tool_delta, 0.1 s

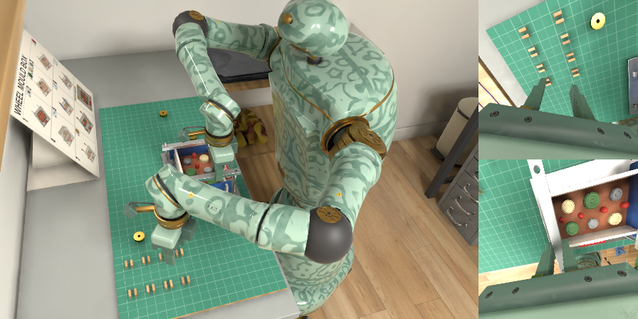R -9 761 714, 0 100 0, -29 0 96, 15. L -93 773 486, 0 100 0, 28 0 96, 44. Base. Camera 867, 4 70 71, 100 -6 0

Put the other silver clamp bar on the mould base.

R501501500500500500485 L500500500 B500500500
